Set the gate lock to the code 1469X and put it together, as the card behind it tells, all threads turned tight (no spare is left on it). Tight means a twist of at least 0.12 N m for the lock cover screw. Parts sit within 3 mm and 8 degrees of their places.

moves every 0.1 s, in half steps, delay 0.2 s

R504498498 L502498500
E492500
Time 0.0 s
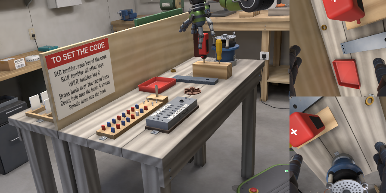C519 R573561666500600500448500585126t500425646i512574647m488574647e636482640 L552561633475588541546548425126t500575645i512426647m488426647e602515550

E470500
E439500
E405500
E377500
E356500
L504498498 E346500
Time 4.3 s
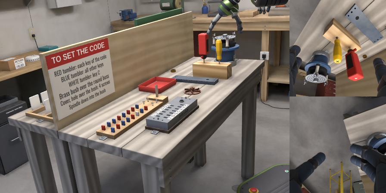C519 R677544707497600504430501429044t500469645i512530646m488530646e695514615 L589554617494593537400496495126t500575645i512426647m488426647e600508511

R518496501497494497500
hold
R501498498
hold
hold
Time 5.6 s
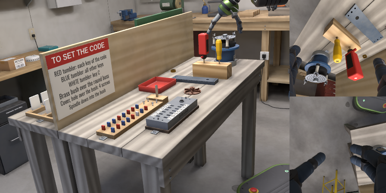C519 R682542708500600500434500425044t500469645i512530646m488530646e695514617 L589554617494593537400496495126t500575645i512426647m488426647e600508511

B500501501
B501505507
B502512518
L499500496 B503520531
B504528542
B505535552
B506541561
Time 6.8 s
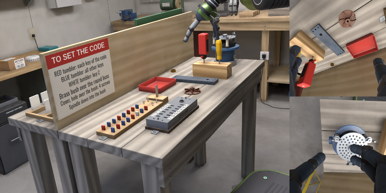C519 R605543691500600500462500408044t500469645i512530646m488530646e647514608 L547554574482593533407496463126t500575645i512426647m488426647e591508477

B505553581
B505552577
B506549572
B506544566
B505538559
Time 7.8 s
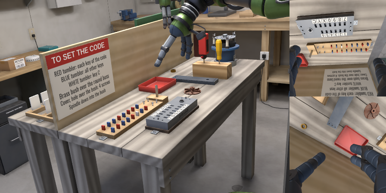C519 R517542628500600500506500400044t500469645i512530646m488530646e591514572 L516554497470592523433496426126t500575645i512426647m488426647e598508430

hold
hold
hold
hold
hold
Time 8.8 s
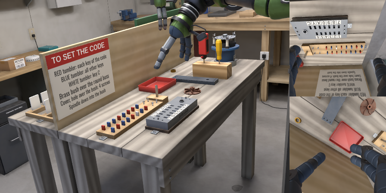C519 R516542627500600500507500400044t500469645i512530646m488530646e590514572 L515554496469593522434496425126t500575645i512426647m488426647e598508430

R502514499e500516500 L502514499e500516500
R502532499e500534500 L502534499e500534500
R503552498e502550499 L502552499e500550500
R502564499e503558498 L502566499e500556500
R502566499e503558498 L502566499e500558500
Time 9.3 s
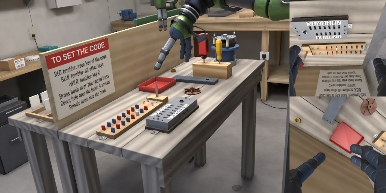C519 R516547627500600500507500400044t500469645i512530646m488530646e590518572 L515558497469593522434496425126t500575645i512426647m488426647e598511430

R502562499e502558499 L502562499e502558499
R502550499e498558501 L502550499e500558500
R502532499e497546502 L503534498e500548500
hold
hold
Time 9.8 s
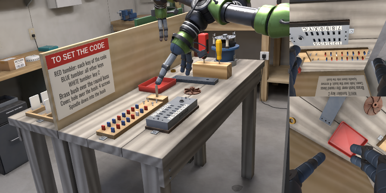C519 R516558627500600500507500400044t500469645i512530646m488530646e590529572 L515569497469593522434496425126t500575645i512426647m488426647e598522430

L502500499
hold
hold
R503522498
R503546498
R504580495
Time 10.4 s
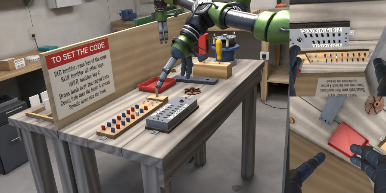C519 R516559627500600500507500400044t500469645i512530646m488530646e590530572 L515570496469593522434496425126t500575645i512426647m488426647e598524430

R504598495500502500500
R506598494
R504580495
R505552497
hold
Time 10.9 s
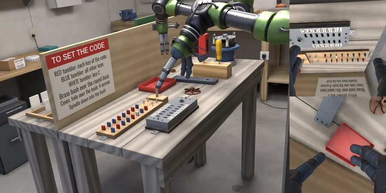C519 R516577627500600500506500400044t500469645i512530646m488530646e593531570 L515570496469593522434496425126t500575645i512426647m488426647e598524430

R502510499
R502502499
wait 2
Lt500489500i500486493m500507500
Lt500477504i500475485m500520504
Lt500454505i500473483m500535506
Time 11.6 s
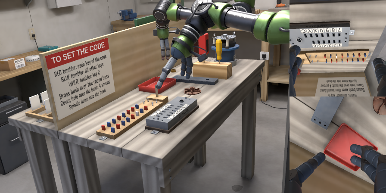C519 R516579627500600500506500400044t500469645i512530646m488530646e594531569 L515570496469593522434496425126t500573646i512424646m488428647e598524430

Lt500452500i500482487m500534503
Lt500458496m500534499
Lm500527496
Lm500520495
Lm500511497
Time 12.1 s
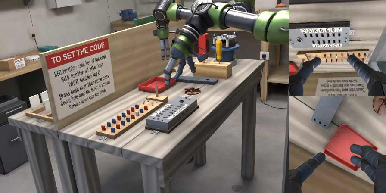C519 R516579627500600500506500400044t500469645i512530646m488530646e594531569 L515570496469593522434496425061t500514647i512399631m488474650e598524430

hold
hold
L479512500494506497500
L453528502489516493500
L410548503480528486500
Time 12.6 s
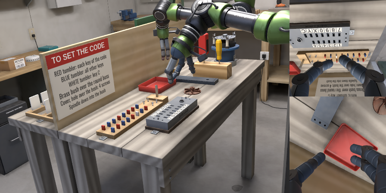C519 R516579627500600500506500400044t500469645i512530646m488530646e594531569 L514571496470593521433495426051t500511646i512400632m488485647e598524430

L377566503473538481500
L351578504468546477500
L336584503466550473500
L329584503469552469500
L331580502472552470500
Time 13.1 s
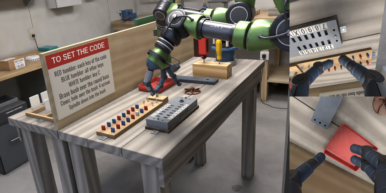C519 R516579627500600500506500400044t500469645i512530646m488530646e594531569 L490585498489599509415495448051t500511646i512400632m488485647e586530451

L349570501477548472500
L374560500482540476500
L418556501488528484500
L456556500
L484542500
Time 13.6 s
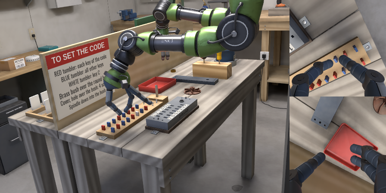C519 R516579627500600500506500400044t500469645i512530646m488530646e594531569 L466597498506600497404505472051t500511646i512400632m488485647e556529468

L497524499
hold
hold
hold
hold
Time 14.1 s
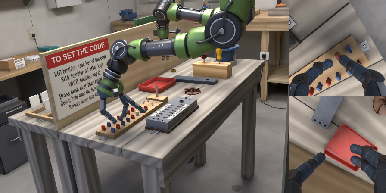C519 R516579627500600500506500400044t500469645i512530646m488530646e594531569 L463602498507600495403506475051t500511646i512400632m488485647e553528469

L502510499i500497498
L502520499
L502528499
L502528499i500498498
L502520499
hold
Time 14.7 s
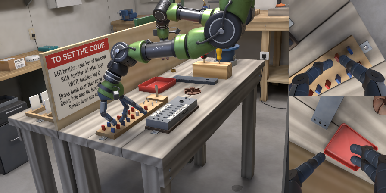C519 R516579627500600500506500400044t500469645i512530646m488530646e594531569 L464606498507600495403506475053t500511646i512398629m488485647e552528469

hold
L502500499
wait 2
Lt500497499m500508497
hold
Lm500508497
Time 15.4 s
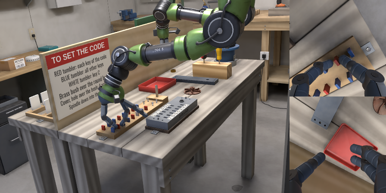C519 R516579627500600500506500400044t500469645i512530646m488530646e594531569 L463608498507600495403506475052t500510645i512397629m488486646e552528469

Lm500508497
Lt500498500m500508497
Lt500497500m500507497
Lt500495499
Lt500493497
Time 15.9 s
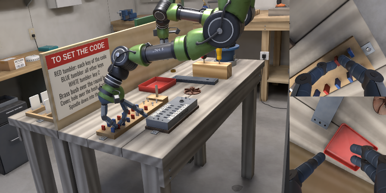C519 R516579627500600500506500400044t500469645i512530646m488530646e594531569 L463608498507600495403506475047t500509646i512397629m488493644e552528469

Lt500493496
hold
hold
hold
L502474499
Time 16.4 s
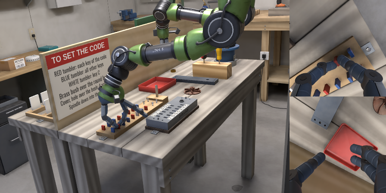C519 R516579627500600500506500400044t500469645i512530646m488530646e594531569 L463608498507600495403506475046t500507644i512397629m488492644e552528469

L503448498
L514422501
L532412505
L568428510
L601450516
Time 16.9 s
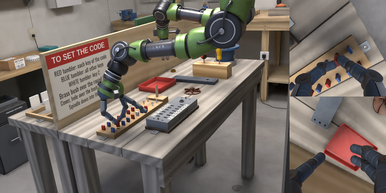C519 R516579627500600500506500400044t500469645i512530646m488530646e594531569 L464600498507600495403506474046t500507644i512397628m488492644e555529468

L629474521
L642488523
L637498523
L624506519499500498500
L591520515
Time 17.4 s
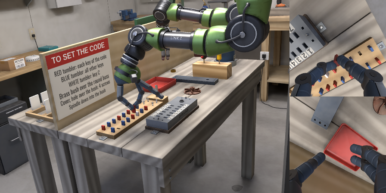C519 R516579627500600500506500400044t500469645i512530646m488530646e594531569 L487592502507600495403505475046t500507644i512397628m488492644e572531461

L560532508
L530530504
hold
hold
hold
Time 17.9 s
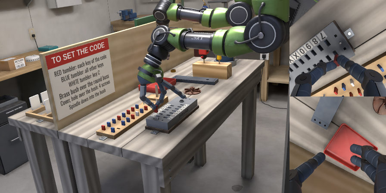C519 R516579627500600500506500400044t500469645i512530646m488530646e594531569 L499596504507600495403506474046t500507644i512397628m488492644e578531456

hold
hold
L503502501
L504504500
L505508502
L503512501
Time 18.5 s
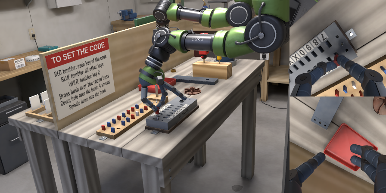C519 R516579627500600500506500400044t500469645i512530646m488530646e594531569 L500598504508600495403506475046t500507644i512397628m488492644e578531456

L503514501
L502514499
L502512499
hold
hold
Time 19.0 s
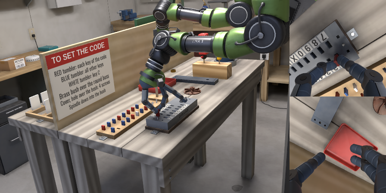C519 R516579627500600500506500400044t500469645i512530646m488530646e594531569 L500600504507600495403506475046t500507644i512397628m488492644e578531456

hold
Lt500503502m500502499
Lt500508502m500497499
Lt500508502
Lt500507501
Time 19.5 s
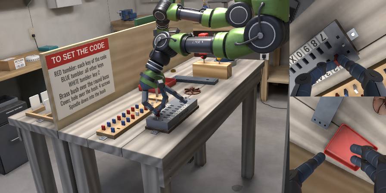C519 R516579627500600500506500400044t500469645i512530646m488530646e594531569 L500601504507600495403506475051t500512646i512397628m488492643e578531456

Lt500501500m500494502
Lt500497499m500496502
Lt500495499
Lm500499501
Lm500499502
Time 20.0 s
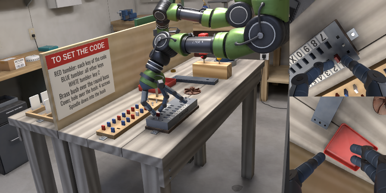C519 R516579627500600500506500400044t500469645i512530646m488530646e594531569 L500601504507600495403506475055t500513646i512397628m488486645e578531456

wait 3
L495484496
L484470493
L459468484
L432478477
L403488468
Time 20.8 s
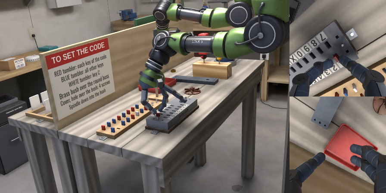C519 R516579627500600500506500400044t500469645i512530646m488530646e594531569 L498597504507600495403506474053t500511646i512397628m488485647e577531457

L382496462
L370498457
L367498456
L375500458
L390506461
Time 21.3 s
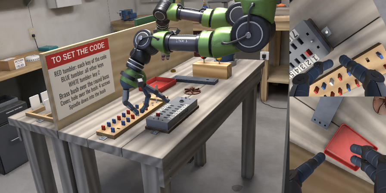C519 R516579627500600500506500400044t500469645i512530646m488530646e594531569 L479596498508600495404507475053t500511646i512397628m488485647e564530464

L419526470
L446546478
L472560488
L488558495
L497542499
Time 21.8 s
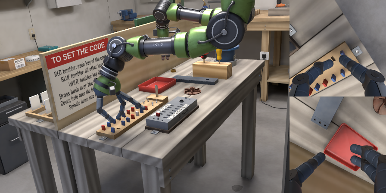C519 R516579627500600500506500400044t500469645i512530646m488530646e594531569 L460601492508600495404507474053t500511646i512397628m488485647e551528468

hold
L502508499501500502500
hold
hold
hold
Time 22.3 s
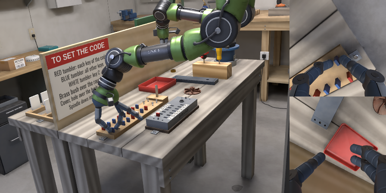C519 R516579627500600500506500400044t500469645i512530646m488530646e594531569 L459608492507600495403506475053t500511646i512397628m488485647e550527468

Lt500497499m500508497
hold
Lm500508497
Lt500498500m500508497
Lt500497500m500508497
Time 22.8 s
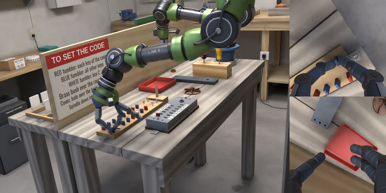C519 R516579627500600500506500400044t500469645i512530646m488530646e594531569 L459608492507600495403506474048t500509645i512397628m488491645e550527468

Lt500495499m500507497
Lt500494498
Lt500493497
Lt500493496
hold
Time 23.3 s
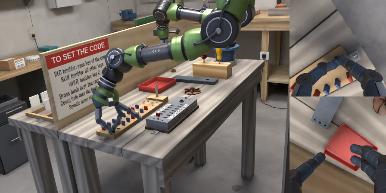C519 R516579627500600500506500400044t500469645i512530646m488530646e594531569 L459608492507600495403506474046t500508645i512397628m488493644e550527468

hold
hold
L502474499
L504450500
L514424501
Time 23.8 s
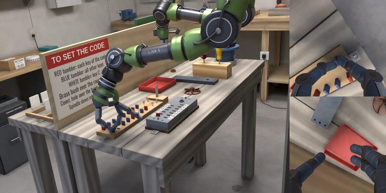C519 R516579627500600500506500400044t500469645i512530646m488530646e594531569 L459607492507600495403506474046t500507644i512397628m488492644e550527468

L532414505
L563426510
L598448515
L625472521
L642488523
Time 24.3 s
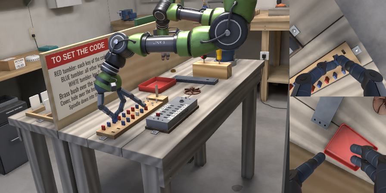C519 R516579627500600500506500400044t500469645i512530646m488530646e594531569 L469593494507600495403505475046t500507644i512397628m488492644e559530466

L649496523
L650500525
L639502522
L622508520
L590520513
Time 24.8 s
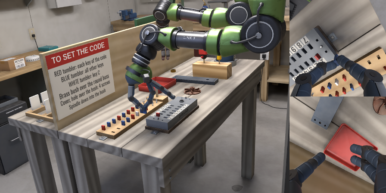C519 R516579627500600500506500400044t500469645i512530646m488530646e594531569 L494592498507600495403505475046t500507644i512397628m488492644e579531456

L558532509
L530530504
hold
hold
hold
